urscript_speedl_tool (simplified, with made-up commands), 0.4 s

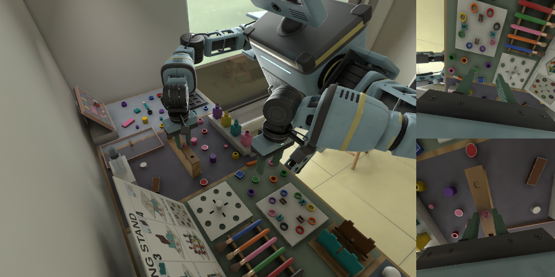R -109 571 585, 0 100 0, -86 0 -51, 29. L 156 494 408, 0 100 0, -85 0 -52, 48. Base. Camera 666, -2 68 73, 100 3 0

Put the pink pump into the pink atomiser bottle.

right: speedl(in_tool([0.000, 0.000, 0.000, 0.00, 0.00, 0.00]), a=5)
right: rq_move(237)
left: speedl(in_tool([0.000, 0.000, 0.000, 0.00, 0.00, 0.00]), a=5)
left: rq_move(143)
set_base([0.000, 0.000, 0.000])
